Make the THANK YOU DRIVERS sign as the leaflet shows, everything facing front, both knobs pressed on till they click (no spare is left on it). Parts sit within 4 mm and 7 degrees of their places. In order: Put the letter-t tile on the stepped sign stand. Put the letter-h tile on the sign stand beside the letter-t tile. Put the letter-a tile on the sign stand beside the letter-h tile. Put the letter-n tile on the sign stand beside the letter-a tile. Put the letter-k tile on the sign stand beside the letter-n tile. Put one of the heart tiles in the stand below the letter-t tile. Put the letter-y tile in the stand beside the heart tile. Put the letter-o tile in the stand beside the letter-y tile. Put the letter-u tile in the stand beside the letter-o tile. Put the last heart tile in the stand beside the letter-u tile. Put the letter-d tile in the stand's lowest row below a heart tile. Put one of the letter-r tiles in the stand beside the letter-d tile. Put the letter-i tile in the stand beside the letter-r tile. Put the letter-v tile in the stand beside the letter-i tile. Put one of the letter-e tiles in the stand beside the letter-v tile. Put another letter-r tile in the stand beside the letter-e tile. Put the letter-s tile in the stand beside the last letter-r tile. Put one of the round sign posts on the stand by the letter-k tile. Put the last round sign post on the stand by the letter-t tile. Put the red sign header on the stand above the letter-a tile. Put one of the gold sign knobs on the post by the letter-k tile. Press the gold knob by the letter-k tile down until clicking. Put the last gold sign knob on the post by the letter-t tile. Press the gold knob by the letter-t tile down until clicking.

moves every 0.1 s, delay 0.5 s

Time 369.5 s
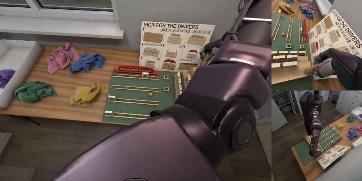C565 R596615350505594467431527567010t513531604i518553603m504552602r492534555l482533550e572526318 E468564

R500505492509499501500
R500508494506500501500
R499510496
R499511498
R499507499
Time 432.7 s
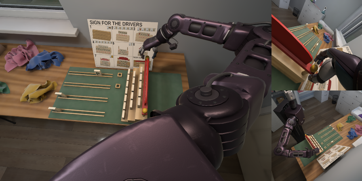C565 R516609352500600500400500509040t512513605i520565605m505565605r492534555l482533550e587554308 E468564

R522473472e517477467
R518477477
R513484484
R507491491
hold
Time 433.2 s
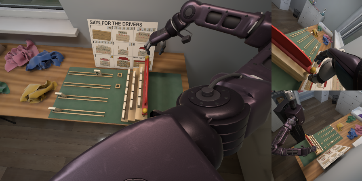C565 R523595344500600500400500509040t512513605i520565605m505565605r492534555l482533550e594544299 E468564

hold
hold
R499500499
hold
hold
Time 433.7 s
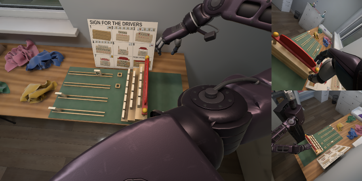C565 R532584333500600500400500509040t512513605i520565605m505565605r492534555l482533550e600535286 E468564

hold
hold
hold
hold
hold
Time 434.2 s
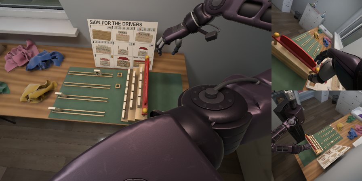C565 R532584333500600500400500509040t512513605i520565605m505565605r492534555l482533550e600535286 E468564

hold
hold
hold
hold
hold
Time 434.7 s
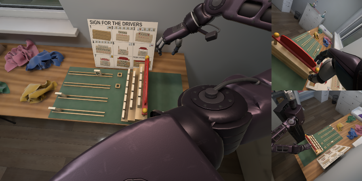C565 R532584333500600500400500509040t512513605i520565605m505565605r492534555l482533550e600535286 E468564

hold
hold
hold
hold
hold
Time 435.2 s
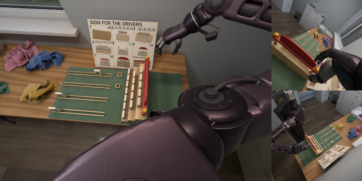C565 R532584333500600500400500509040t512513605i520565605m505565605r492534555l482533550e600535286 E468564

done
